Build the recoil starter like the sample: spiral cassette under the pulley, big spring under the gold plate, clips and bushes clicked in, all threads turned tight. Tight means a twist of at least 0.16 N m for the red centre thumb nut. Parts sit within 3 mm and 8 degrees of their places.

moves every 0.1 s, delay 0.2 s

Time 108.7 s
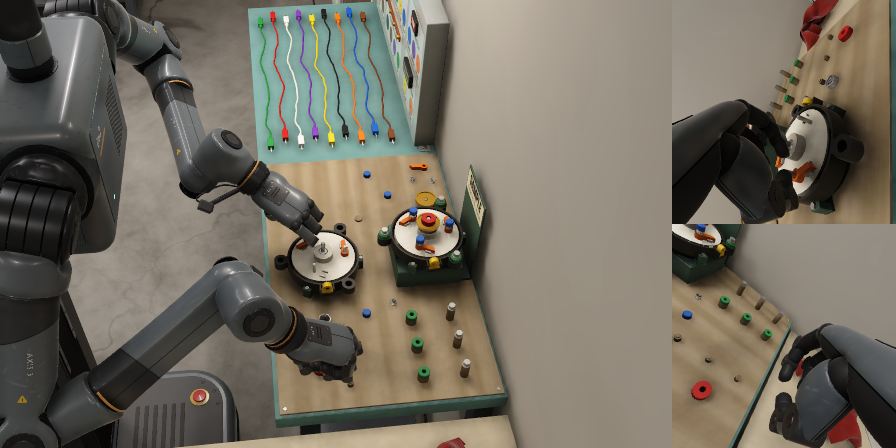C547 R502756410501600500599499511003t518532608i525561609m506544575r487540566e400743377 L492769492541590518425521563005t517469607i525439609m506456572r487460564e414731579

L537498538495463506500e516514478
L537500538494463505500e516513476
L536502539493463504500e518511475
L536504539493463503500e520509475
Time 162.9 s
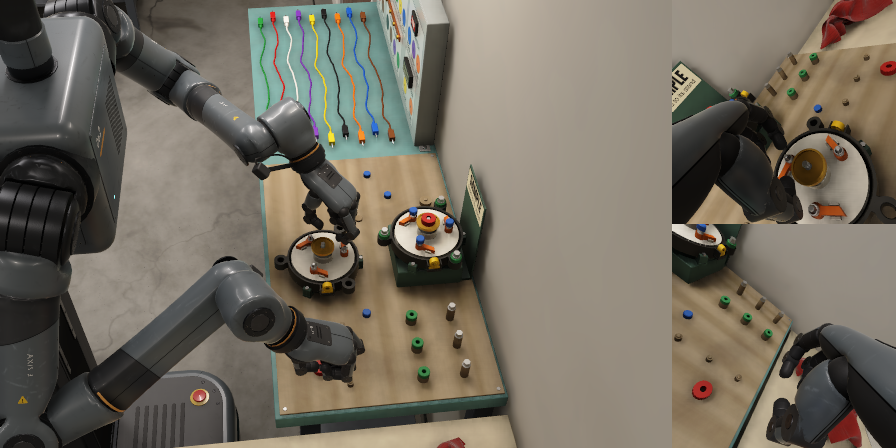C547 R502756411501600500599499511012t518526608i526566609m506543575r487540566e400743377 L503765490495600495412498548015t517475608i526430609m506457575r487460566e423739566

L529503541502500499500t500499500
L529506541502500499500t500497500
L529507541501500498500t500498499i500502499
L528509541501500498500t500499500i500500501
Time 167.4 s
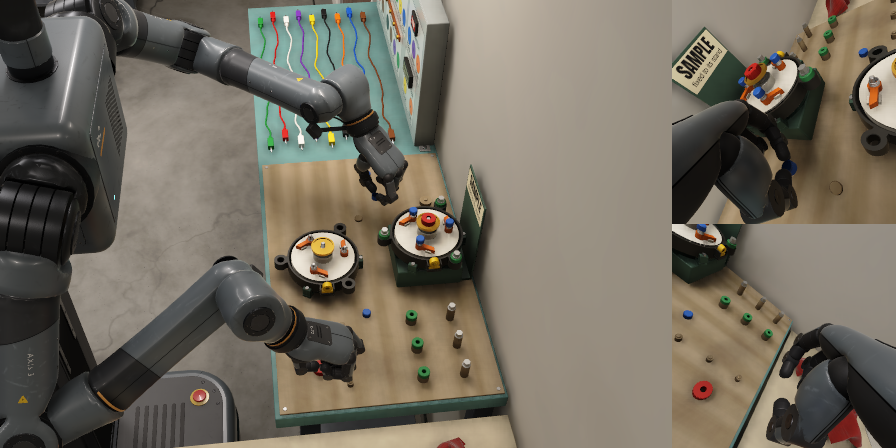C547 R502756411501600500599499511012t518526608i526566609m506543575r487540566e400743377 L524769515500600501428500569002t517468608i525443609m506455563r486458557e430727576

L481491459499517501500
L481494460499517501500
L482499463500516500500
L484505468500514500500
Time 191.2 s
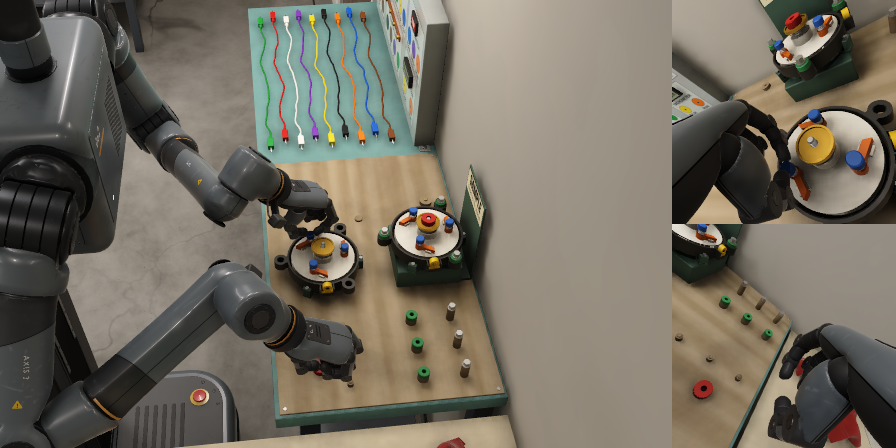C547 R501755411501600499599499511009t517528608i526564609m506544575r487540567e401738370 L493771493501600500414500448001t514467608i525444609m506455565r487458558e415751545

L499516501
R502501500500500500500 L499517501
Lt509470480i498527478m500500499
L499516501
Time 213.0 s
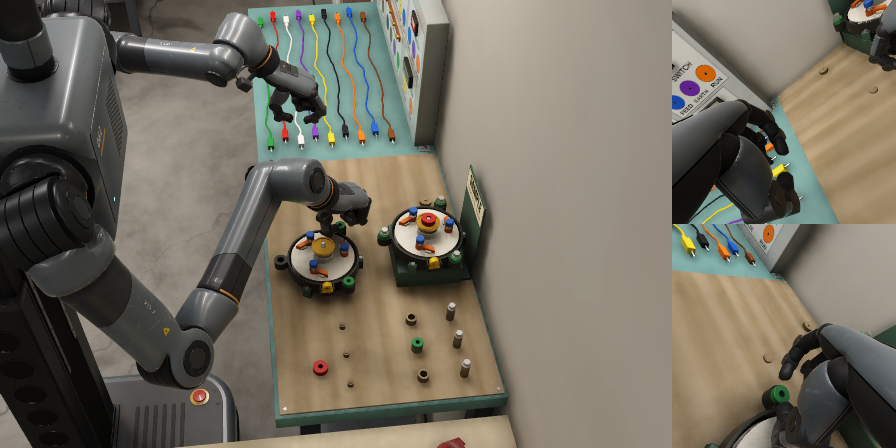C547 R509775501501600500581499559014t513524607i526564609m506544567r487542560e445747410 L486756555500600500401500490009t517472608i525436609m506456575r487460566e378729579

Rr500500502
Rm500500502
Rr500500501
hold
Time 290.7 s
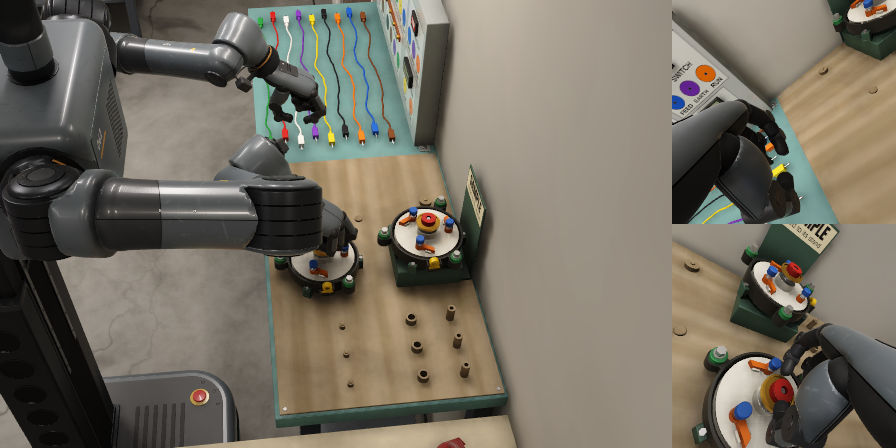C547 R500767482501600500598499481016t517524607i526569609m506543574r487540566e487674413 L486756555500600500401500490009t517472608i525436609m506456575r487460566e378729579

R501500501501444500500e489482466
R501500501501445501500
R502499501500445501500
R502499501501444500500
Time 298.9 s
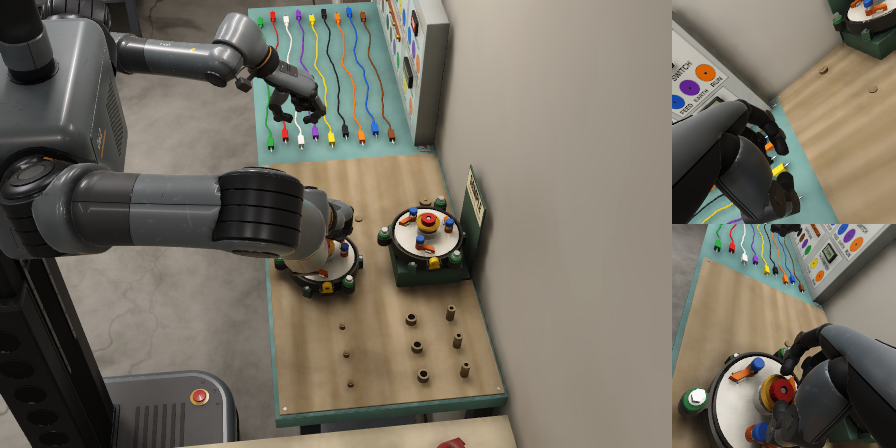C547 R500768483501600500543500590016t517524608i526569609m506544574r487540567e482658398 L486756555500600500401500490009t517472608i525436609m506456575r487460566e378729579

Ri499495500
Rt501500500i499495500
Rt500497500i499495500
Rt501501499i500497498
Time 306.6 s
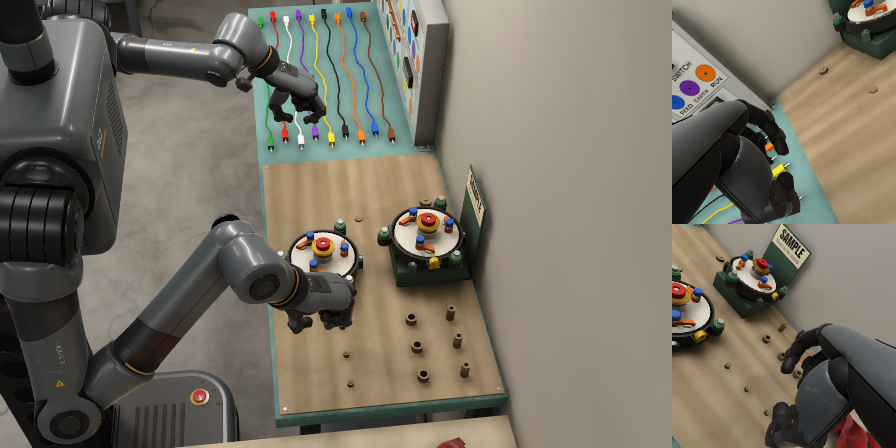C547 R499750429501600500592499539019t517522607i526571609m506544575r487540567e408753394 L486756555500600500401500490009t517472608i525436609m506456575r487460566e378729579

hold
hold
hold
hold
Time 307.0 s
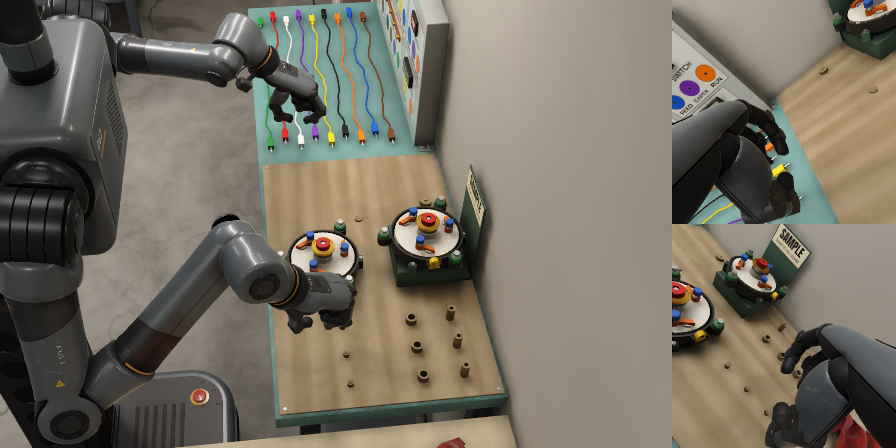C547 R499750429501600500592499538019t517522607i526571609m506544575r487540567e408753394 L486756555500600500401500490009t517472608i525436609m506456575r487460566e378729579

hold
hold
hold
hold
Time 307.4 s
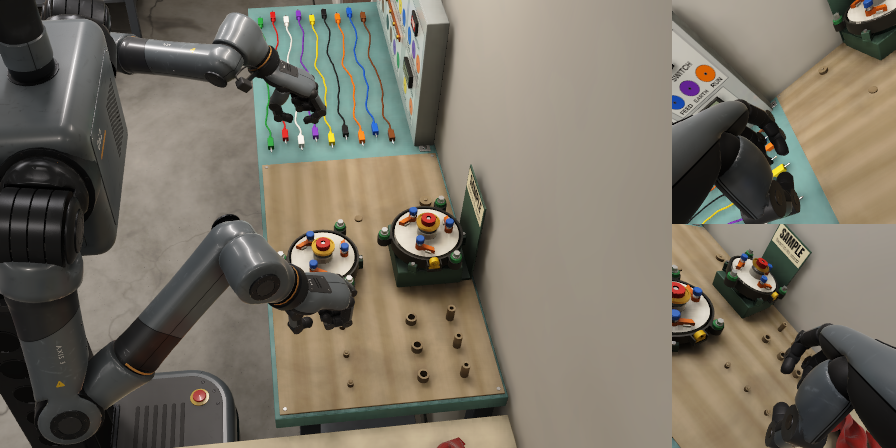C547 R499750428501600500592499538019t517522607i526571609m506544575r487540567e408753394 L486756555500600500401500490009t517472608i525436609m506456575r487460566e378729579

done
